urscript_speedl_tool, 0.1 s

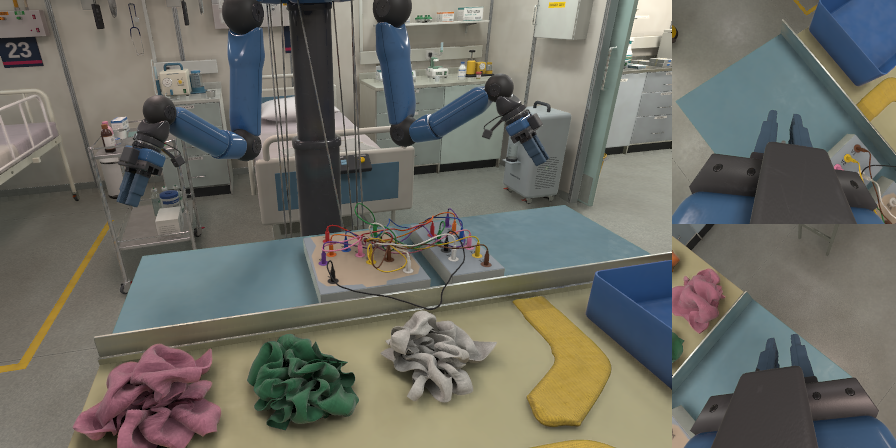R -496 376 972, -30 80 -52, -86 0 50, 21. L 544 377 1185, 49 80 -36, -59 0 -81, 21. Base. Camera 630, -1 42 91, 100 3 0

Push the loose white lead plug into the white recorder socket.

halt
